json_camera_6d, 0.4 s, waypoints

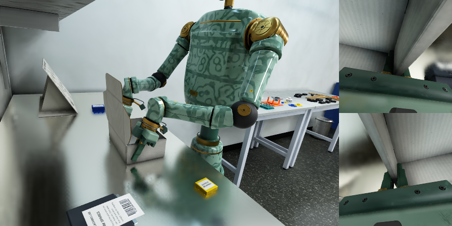R -251 66 944, -38 92 13, 49 32 -81, 9. L -134 162 757, -47 88 7, 50 33 -80, 9. Base. Camera 1353, 10 -94 -33
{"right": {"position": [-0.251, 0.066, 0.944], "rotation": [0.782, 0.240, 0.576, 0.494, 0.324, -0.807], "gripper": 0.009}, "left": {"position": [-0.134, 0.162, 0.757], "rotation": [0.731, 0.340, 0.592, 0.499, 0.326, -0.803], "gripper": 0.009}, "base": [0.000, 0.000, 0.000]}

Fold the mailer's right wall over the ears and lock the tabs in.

{"right": {"position": [-0.252, 0.065, 0.945], "rotation": [0.782, 0.232, 0.579, 0.497, 0.329, -0.803], "gripper": 0.004}, "left": {"position": [-0.133, 0.163, 0.757], "rotation": [0.730, 0.335, 0.596, 0.502, 0.328, -0.800], "gripper": 0.004}, "base": [0.000, 0.000, 0.000]}
